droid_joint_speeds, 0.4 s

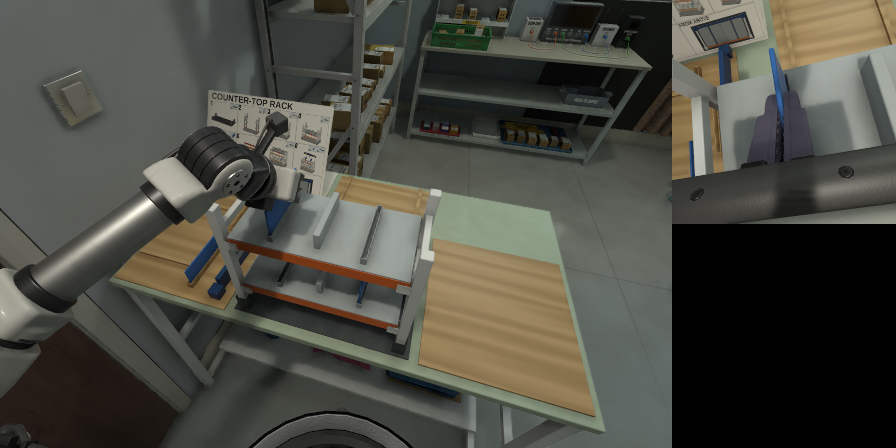R joints -85 90 71 130 99 64 -30, 717 69 1102, 67 -24 -70, -34 -94 0, 3. Torso joints 673. Base. Head -2 45. Camera 252 -3 1468, 71 -3 -70, -4 -100 0

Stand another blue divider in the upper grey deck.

[-0.01, -0.03, 0.05, 0.02, 0.06, -0.02, 0.00, 1.00, 0.000, 0.000, 0.000, 0.000, 0.00, 0.00]
